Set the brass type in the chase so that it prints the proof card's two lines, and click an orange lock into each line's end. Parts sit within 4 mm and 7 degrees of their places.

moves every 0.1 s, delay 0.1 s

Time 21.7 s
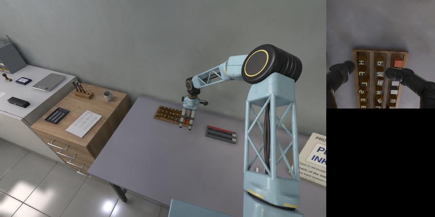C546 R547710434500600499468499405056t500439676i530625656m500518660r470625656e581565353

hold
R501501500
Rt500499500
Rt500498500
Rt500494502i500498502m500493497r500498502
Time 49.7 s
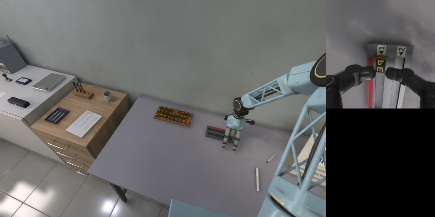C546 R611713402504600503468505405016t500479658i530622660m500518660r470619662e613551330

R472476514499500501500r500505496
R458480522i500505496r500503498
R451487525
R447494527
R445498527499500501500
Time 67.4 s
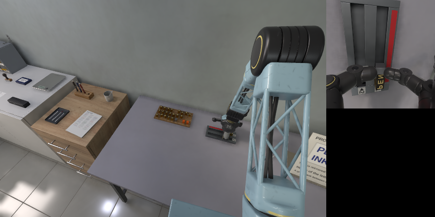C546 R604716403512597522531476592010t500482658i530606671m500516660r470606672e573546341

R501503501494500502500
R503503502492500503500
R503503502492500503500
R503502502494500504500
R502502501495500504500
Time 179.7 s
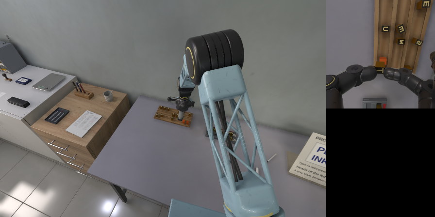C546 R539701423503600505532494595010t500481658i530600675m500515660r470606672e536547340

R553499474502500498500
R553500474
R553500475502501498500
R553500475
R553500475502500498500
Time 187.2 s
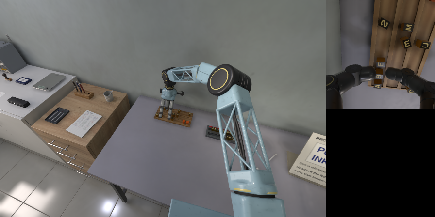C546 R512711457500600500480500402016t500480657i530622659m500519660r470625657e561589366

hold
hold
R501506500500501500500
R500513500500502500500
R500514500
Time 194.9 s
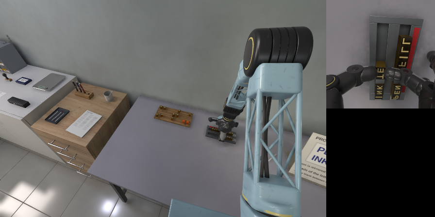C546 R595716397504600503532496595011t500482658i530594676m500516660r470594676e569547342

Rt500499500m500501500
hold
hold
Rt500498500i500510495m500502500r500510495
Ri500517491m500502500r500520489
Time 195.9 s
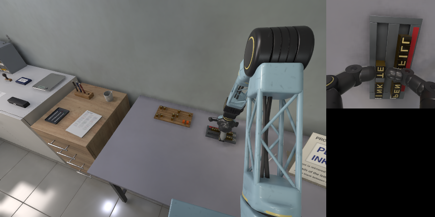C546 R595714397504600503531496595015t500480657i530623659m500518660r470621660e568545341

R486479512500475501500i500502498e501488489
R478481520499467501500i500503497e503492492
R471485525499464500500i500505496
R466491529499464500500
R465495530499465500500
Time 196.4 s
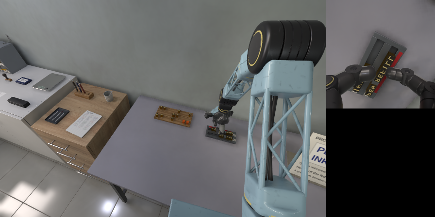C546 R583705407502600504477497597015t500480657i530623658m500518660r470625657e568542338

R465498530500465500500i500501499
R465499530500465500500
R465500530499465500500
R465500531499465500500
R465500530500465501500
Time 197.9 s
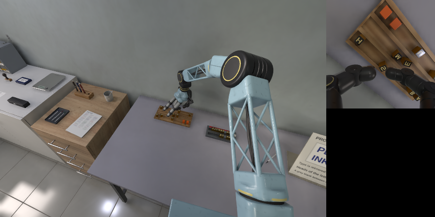C546 R534708450499600500415499447015t500480657i530625657m500518660r470625657e567574360

R493509505501466499500
R498506502501477499500
R499502500500490500500
hold
hold
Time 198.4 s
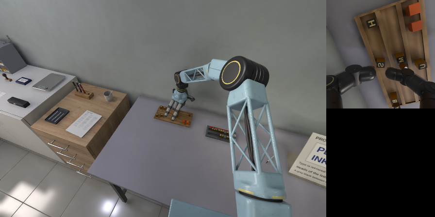C546 R532711451500600500438500422015t500480657i530625657m500518660r470625657e569578362

hold
R500506500
R500513500
R500514500
R500510500501499500500
R500505500
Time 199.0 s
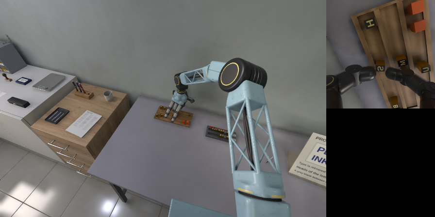C546 R532715451500600500437500422015t500480657i530625657m500518660r470625657e569581363

R500504500500500500500
hold
hold
hold
Rt500501501m500498500
Rt500505501m500495500
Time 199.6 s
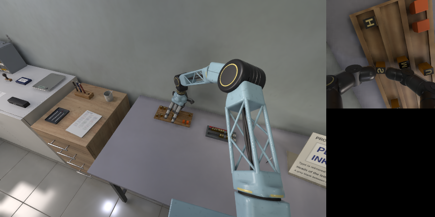C546 R531716451500600500438500422015t500480657i530625657m500518660r470625657e569581363

R501501500t500505500m500495500
Rt500505500m500495500
Rt500500499m500497498
Rt500502498i500496503m500494497r500497503
Ri500494505m500494496r500494505
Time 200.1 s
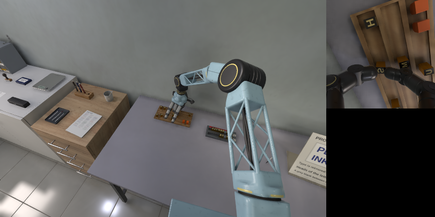C546 R532716452500600500438500422011t500482659i530624657m500516661r470624657e569581363

Ri500493506r500494505
R500500500t500503498i500492506r500494505
R500494500i500492506m500494497r500492506
R501487499500501500500t500504498i500492506m500493497r500492506
R503477497500508501500t500505497i500492505m500492496r500492506
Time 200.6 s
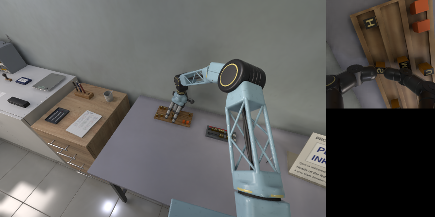C546 R532715451500600500437500422011t500482658i530613666m500515660r470614666e569580362

R508472493500517501500i500492505r500492505
R516473486499526502500i500493504r500495503
R523479479499531502500i500492504
R529485475499533502500r500496502
R532490472499534502500i500494503r500495503
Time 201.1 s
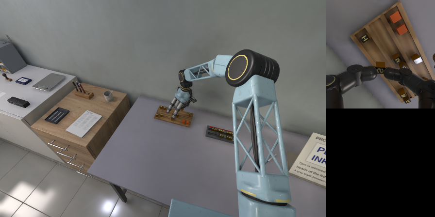C546 R539704445498600500413498451010t500482658i530601673m500515660r470606671e572565355

R532494471499534503500i500495502r500495503e508471480
R533497471500534503500e507473481
R532498471500533502500
R532499471500533502500
R532499471500533502500
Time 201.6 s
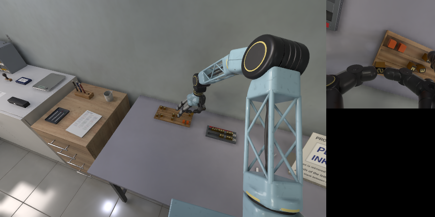C546 R555701431494600503401494510010t500482658i530595676m500515660r470600674e576551345

R532499471501534502500
R532499471501534502500
R532500471501533502500
R532501471501533501500
R531501471501533501500
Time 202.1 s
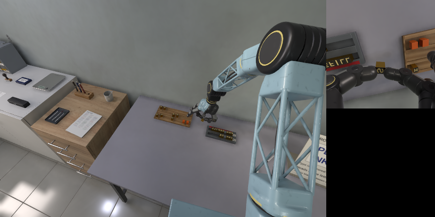C546 R571701416494599509424490564010t500482658i530595676m500515660r470600674e577542336

R530503471502533500500
R531505472502533500500
R527508475502533500500
R523510478502533500500
R516512483502533499500
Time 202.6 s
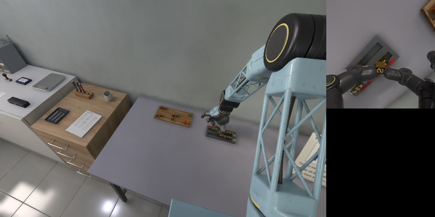C546 R586704402500599514473486595010t500482658i530595676m500515660r470600674e574537332

R511513489501534499500
R505512494501534499500
R502510498502531499500
R500505499501520498500
hold
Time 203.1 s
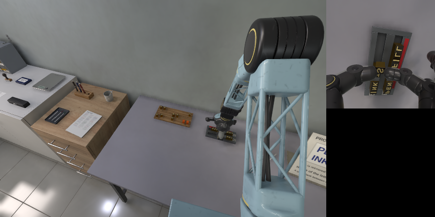C546 R591710398509598515529483594010t500482658i530595676m500515660r470600674e560540337

hold
hold
hold
R499500501501500500500
hold
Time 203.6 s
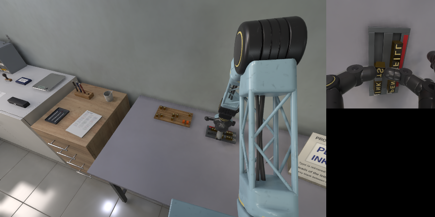C546 R591710398511598514532483593010t500482658i530595676m500515660r470600674e559541337

R500502500500500500500
R500504500
R500506500
R501506500
R501506500
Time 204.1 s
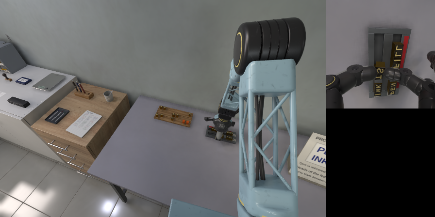C546 R590712398511598514532483593010t500482658i530595676m500515660r470600674e559542339

R501505499
R500504498499499501500
R500504497
R501503498500500500500
R500503499499501500500
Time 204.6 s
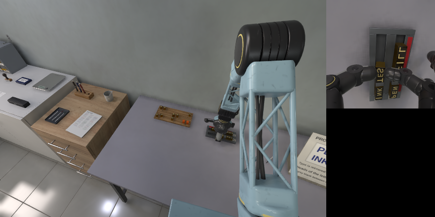C546 R591715398510599513531484594010t500482658i530595676m500515660r470600674e561543340

R501502500496500501500m500493497
R502503501494500502500
R504503502492500503500e499510509
R503503502492500504500
R502502502495500504500
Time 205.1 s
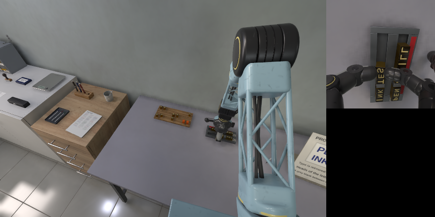C546 R591716398507600505532493595010t500482658i530595676m500516660r470600674e561547343

R502501501498500503500
R501500500500500502500
R500500500
hold
hold
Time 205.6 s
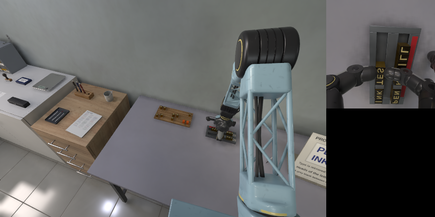C546 R592717398503600502532497595010t500482658i530595676m500516660r470600674e564548343

Rt500503498m500496498
Rt500501500m500499500
Rt500499500m500501500
hold
Rt500498500m500502500
Rt500498500i500511494m500503500r500509494
Rt500498500i500520489r500514491
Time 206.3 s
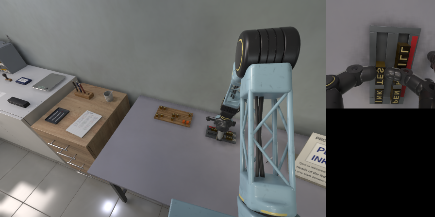C546 R592716398503600502532497595013t500481658i530595676m500517661r470600674e564548343

Ri500520488r500519487
R500497500i500514490r500515489
R499490500i500511492r500510492
R494482502500495500500i500508494m500500499r500505495
R484476507500485500500i500505496r500503497
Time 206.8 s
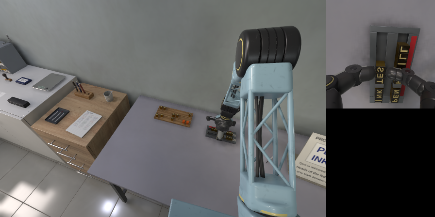C546 R591714398503600502531497595016t500480658i530621660m500519661r470622659e563545341

R471477513500477500500
R460482519500473500500i500503497
R453490522500473500500
R451495523500473500500
R450497523501473501500
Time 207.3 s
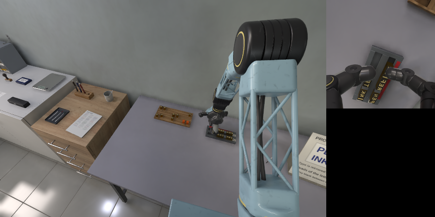C546 R574705406502600503490497599016t500479658i530622660m500519660r470624657e557542338

R449498523501473501500
R450500523501473501500
R450501523500473501500
R451500524500473501500
R451499524501473501500
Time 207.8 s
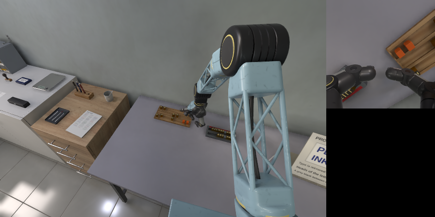C546 R548705418499600504445496583016t500479658i530622659m500519660r470624657e552546342

R451500523501473501500e488514511
R450500523501474501500
R449500523500474501500
R450500524500473501500
R452502523500473501500
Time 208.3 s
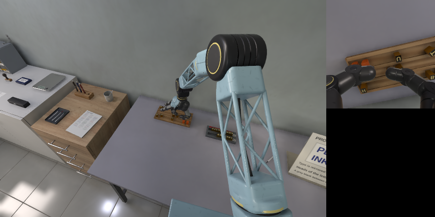C546 R523705430496600503413495549016t500479658i530622659m500519660r470624657e546555349

R453504522501473501500
R456506520501473501500
R463509517500473501500
R474511513500474501500
R485512508500474501500
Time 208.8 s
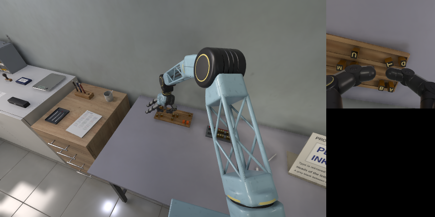C546 R501708440494600500400494502016t500479658i530622659m500519660r470624657e543569357

R493509504500478501500
R498504501500488501500
R500501500
hold
hold
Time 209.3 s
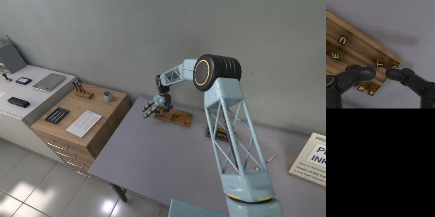C546 R498711442493600498403493478016t500479658i530622659m500519660r470624657e544573359

R501507500
R501513499
R500515499500499500500
R500510500
R500506500
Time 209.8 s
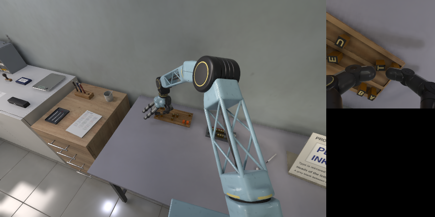C546 R498715441493600498403493477016t500479658i530622659m500519660r470624657e544576360

R501503500
hold
R500500500
R500500500
hold
hold
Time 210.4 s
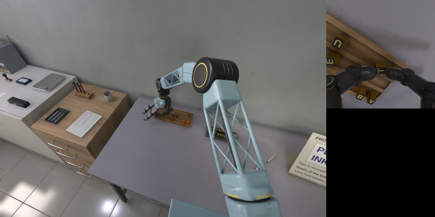C546 R499717442493600498403493477016t500479658i530622659m500519660r470624657e544576361

Rt500503500i500503497m500497500
R500500500t500505500m500496500
Rm500496500
Rt500504500i500503497m500500501
Rt500500499m500498499
R500501500t500501498i500501499m500495497r500496504
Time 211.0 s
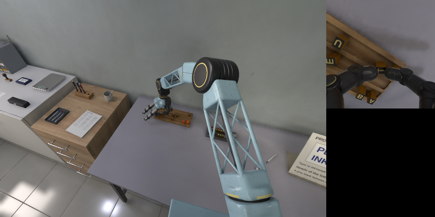C546 R499716442493600498403493477011t500483658i530621660m500517660r470624657e544576361

Ri500498501r500493506
Rt500502499i500497503m500494498r500493506
R500497500t500503499i500497503m500494498r500493506
R500490500t500504498i500497502m500493497r500492506
R504481498500499500500t500505498i500495504m500492497r500492506
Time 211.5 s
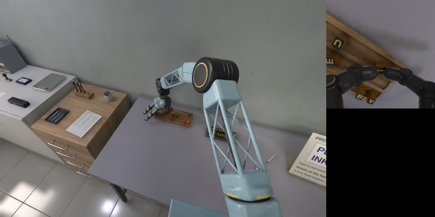C546 R498715441493600498403493477011t500482658i530614666m500516660r470615665e544575360

R509472495500496499500i500496503m500492496
R520470490500492498500i500498502r500495503
R532474484500488498500
R544482479500487498500t500505497i500498501r500496502
R549489477500487498500i500496502r500495503
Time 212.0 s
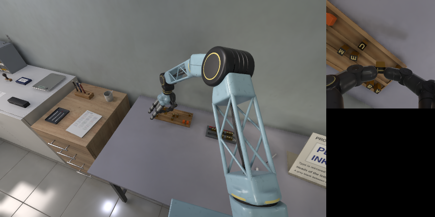C546 R511703436496600499407496463010t500482658i530609670m500516660r470606671e553562354

R549494476499487497500i500495503r500494503
R550498476499487497500i500495503r500495503
R550500476500487497500i500495503r500496502e524482486
R550500476500487497500e524483485
R549499476500487497500e524484485
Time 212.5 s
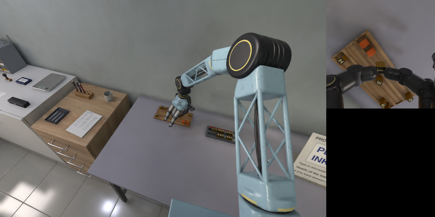C546 R536701424501600499419500442010t500482658i530602674m500516660r470599675e566552347

R550499477500487498500r500498501e526485485
R550500476500487498500
R549500476500487498500
R549501476501486497500
R550501476501487497500
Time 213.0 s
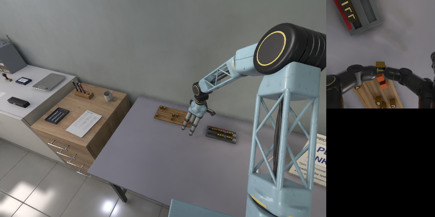C546 R561701412505600501435504424010t500482658i530601674m500516660r470598675e580544338

R549503476501487498500
R547506477501487498500
R542510479501487498500
R533514483501487498500
R522516489501487498500
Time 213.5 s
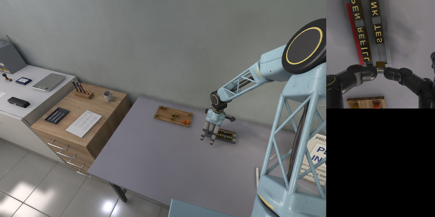C546 R583705401507600505454507411010t500482658i530601674m500516660r470598675e592542332

R512515494502487498500
R504510498502490498500
R501505499
hold
R500499500500500500500
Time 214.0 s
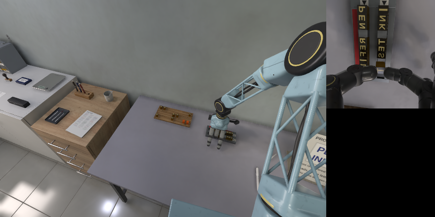C546 R587710399509599508467510406010t500482658i530601674m500516660r470598675e593543333

hold
hold
R500501500
R500503500501500500500
R501504499502500499500
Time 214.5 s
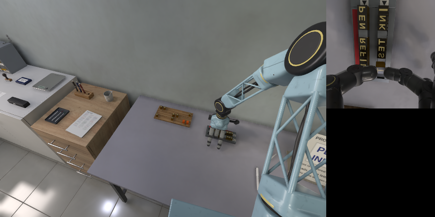C546 R587711399508599508467510406010t500482658i530601674m500516660r470598675e593543333

R501505499
R501505500502499499500
R501506500502499499500
R500505499
R500504498
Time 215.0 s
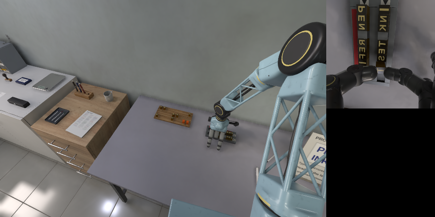C546 R587713399510599511468514406010t500482658i530601674m500516660r470598675e589544335

R501503498
R500503498
R500503499499500500500
R502503500496500501500
R503503501493500503500
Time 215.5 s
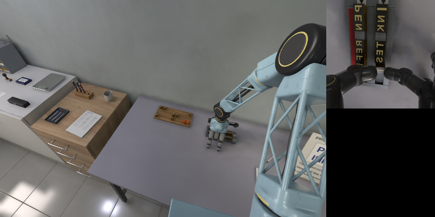C546 R587715399510599509468512406010t500482658i530601674m500516660r470598675e591545336

R504503502491500504500
R503503501494500503500
R501502500499500503500
hold
hold
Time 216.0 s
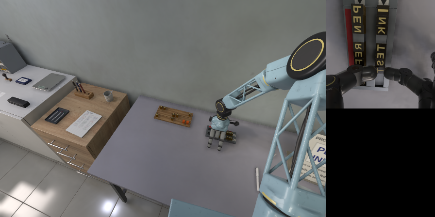C546 R588716399505600502468504405010t500482658i530601674m500516660r470598675e600550336

hold
R500500499t500503498m500495498
Rt500501500m500499500
Rt500499500m500501500
hold
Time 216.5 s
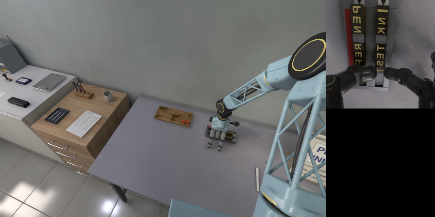C546 R588716399504600502468504405011t500482658i530601674m500515660r470598675e600550336

Rt500498500m500502500
Rm500502500
Rt500495500m500504500
Rt500495500
Ri500503498r500503498
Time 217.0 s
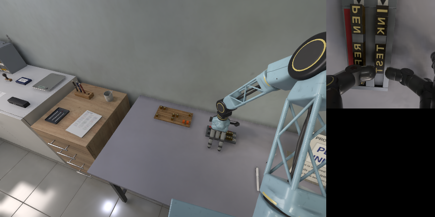C546 R588716399504600502468503405019t500477658i530601674m500519660r470598675e600550336

Rt500499500i500513492r500515491
R500498501i500514491r500516490
R499491501t500501500i500512492r500514491
R496483503500502500500i500508494r500510493
R487477508500505501500i500508493r500509493
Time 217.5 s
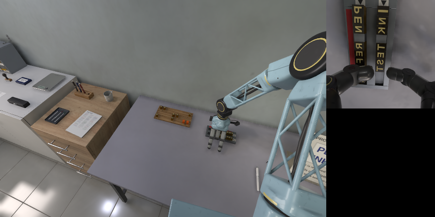C546 R588713399504600502467504406020t500477658i530617664m500520660r470616664e600548334

R476478515500509501500r500507494
R465482523500511501500i500505496r500506495
R457488527500511501500i500503497
R454494529499511501500
R454497530499511500500i500505496
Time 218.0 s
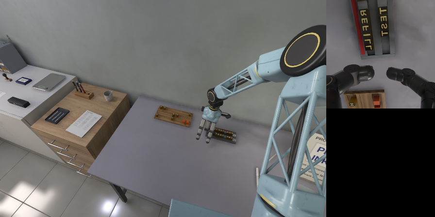C546 R570705410503600501451503413020t500477658i530618663m500520660r470624657e590547338

R454499530500511500500i500503497
R453500530501511501500
R454500530501511501500i500505496
R454500530500511501500i500504497
R454500529500511501500
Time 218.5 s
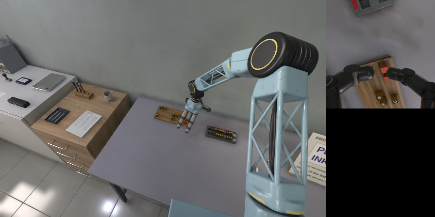C546 R547705426502600500434502425020t500477658i530620662m500520660r470624657e575555348

R455501529500511501500i500505496e468518516
R456503528501511501500i500504496
R458506526501511501500
R465508522501511501500i500503497
R474510517501511501500i500505496
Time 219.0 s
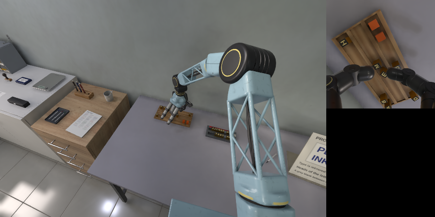C546 R525707439501600499421500439020t500477658i530621660m500520660r470624657e560565356

R484511510501511501500
R492509505501509501500i500503497
R498505502501505501500
hold
R500500500500500500500
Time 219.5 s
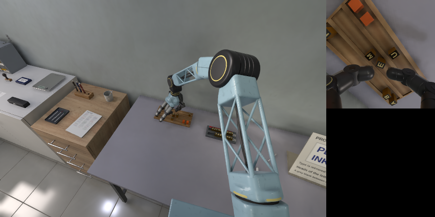C546 R521710442500600500414500450020t500477658i530625657m500520660r470624657e557569358

hold
hold
R500506500
R500512500
R500514500
R500510500
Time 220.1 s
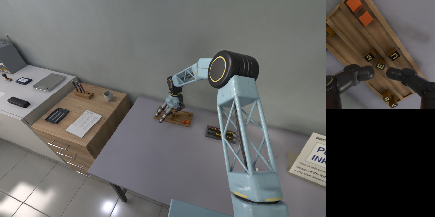C546 R521714442500600500414500450020t500477658i530625657m500520660r470624657e556572359

R500505500
R500503500
hold
R500501500
hold
